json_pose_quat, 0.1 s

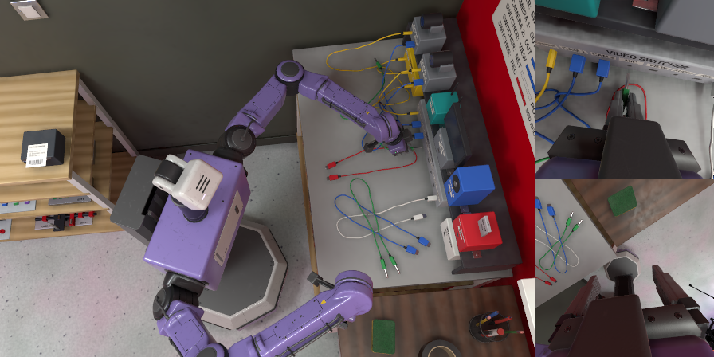R 490 -114 306, 0 0 -100, 0 -100 0, 94. L 575 478 40, 48 20 -86, 38 -93 0, 11. Base. Camera 422 -269 1528, -17 32 -93, 95 30 -7
{"right": {"position": [0.490, -0.114, 0.306], "rotation": [0.000, -1.000, 0.001, 0.000], "gripper": 0.094}, "left": {"position": [0.575, 0.478, 0.040], "rotation": [0.052, -0.945, -0.186, -0.263], "gripper": 0.011}, "base": [0.000, 0.000, 0.000]}

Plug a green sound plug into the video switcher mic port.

{"right": {"position": [0.489, -0.114, 0.307]}, "left": {"position": [0.582, 0.482, 0.036], "rotation": [0.052, -0.945, -0.185, -0.266], "gripper": 0.000}}
